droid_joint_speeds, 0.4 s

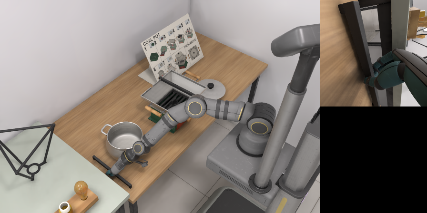R joints -21 84 33 62 18 -8 -110, 532 419 18, 59 1 -81, -1 100 0, 7, tips 13 30 105, 17 50 105, 4 50 106. Torso joints 576. Base. Camera -235 952 1396, 46 -52 -72, -76 -65 0

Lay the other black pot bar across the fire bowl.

[0.04, -0.47, -0.11, 0.41, 0.15, 0.02, 0.10, 1.00, 0.000, 0.000, 0.000, 0.000, 0.000, 0.000, 0.000, 0.000, 0.000, 0.000, 0.000, 0.000, 0.000]
